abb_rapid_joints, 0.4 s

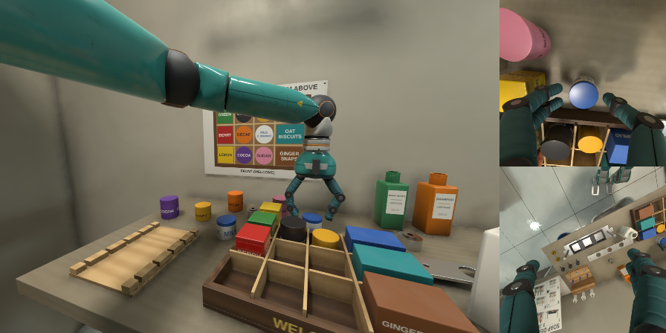R joints 137 70 -92 67 118 -115 -61, 476 -305 427, 0 1 -100, 0 100 1, 126, tips 0 -75 146, 12 74 147, -12 74 147. L joints 95 50 -82 74 -85 81 -23, 569 192 52, 0 1 -100, 39 -92 -1, 59, tips 0 39 145, 12 -37 146, -12 -38 146. Torso joints 469. Base. Head 40 8. Camera 178 60 219, 76 64 -14, 64 -77 0
T_ROB_R: MoveAbsJ [136.6,69.5,-91.6,66.9,118.1,-115.0,-60.5], vmax, fine, tool0;
T_ROB_R: g_MoveTo 126.1;
T_ROB_R: Set_thumb [0.0,-74.9,145.6];
T_ROB_R: Set_index [11.5,73.6,146.7];
T_ROB_R: Set_middle [-11.5,73.6,146.7];
T_ROB_L: MoveAbsJ [94.6,49.9,-82.1,73.9,-84.6,81.3,-23.5], vmax, fine, tool0;
T_ROB_L: g_MoveTo 59.1;
T_ROB_L: Set_thumb [0.0,38.7,145.1];
T_ROB_L: Set_index [11.5,-37.5,146.4];
T_ROB_L: Set_middle [-11.5,-37.6,146.4];
Set_torso [468.9];
Set_base [0.0,0.0,0.0];
Set_head [40.1,8.1];

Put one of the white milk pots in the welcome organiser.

T_ROB_L: MoveAbsJ [94.3,49.8,-82.2,73.9,-84.8,80.8,-23.4], vmax, fine, tool0;
T_ROB_L: g_MoveTo 59.2;
T_ROB_L: Set_thumb [0.0,39.0,145.1];
T_ROB_L: Set_index [11.5,-37.8,146.4];
T_ROB_L: Set_middle [-11.5,-37.9,146.4];
Set_base [-0.2,-0.1,0.0];
